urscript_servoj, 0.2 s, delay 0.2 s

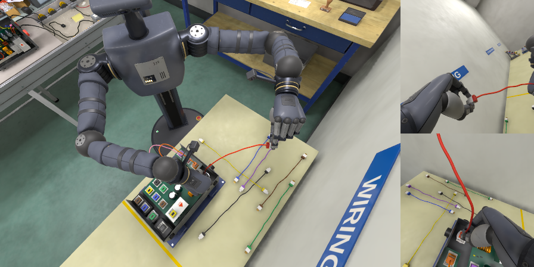R joints 86 11 -76 68 88 -71 32, 594 73 159, -38 20 -90, 83 51 -24, 0, tips 16 39 125, 18 51 126, 6 45 63, -10 43 56, -22 42 51. L joints 79 69 -54 102 86 -36 5, 624 280 372, 59 -33 -73, -64 36 -68, 5, tips 15 -32 124, 16 -58 125, 6 -45 63, -10 -43 56, -22 -42 51. Torso joints 648. Base. Camera 762 62 862, -44 6 -90, 30 95 -8
servoj([1.4966, 0.1968, -1.3269, 1.1813, 1.5291, -1.2396, 0.5648]) # right
rq_move(255) # right
set_thumb([0.016, 0.039, 0.125]) # right
set_index([0.018, 0.051, 0.126]) # right
set_middle([0.006, 0.045, 0.063]) # right
set_ring([-0.010, 0.043, 0.056]) # right
set_little([-0.022, 0.042, 0.051]) # right
servoj([1.3845, 1.2055, -0.9441, 1.7876, 1.5033, -0.6358, 0.0929]) # left
rq_move(242) # left
set_thumb([0.015, -0.032, 0.124]) # left
set_index([0.016, -0.058, 0.125]) # left
set_middle([0.006, -0.045, 0.063]) # left
set_ring([-0.010, -0.043, 0.056]) # left
set_little([-0.022, -0.042, 0.051]) # left
set_torso([0.648])
set_base([0.000, 0.000, 0.0000])

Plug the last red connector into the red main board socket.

servoj([1.4749, 0.1845, -1.3269, 1.1446, 1.5375, -1.2421, 0.5402]) # right
rq_move(254) # right
set_thumb([0.016, 0.054, 0.120]) # right
set_index([0.020, 0.038, 0.121]) # right
set_ring([-0.010, 0.042, 0.056]) # right
servoj([1.3842, 1.2031, -0.9447, 1.7843, 1.5042, -0.6359, 0.0905]) # left
rq_move(255) # left
set_thumb([0.018, -0.044, 0.121]) # left
set_index([0.018, -0.047, 0.122]) # left
set_ring([-0.010, -0.042, 0.056]) # left
set_little([-0.021, -0.041, 0.051]) # left
set_base([0.000, 0.000, -0.0005])
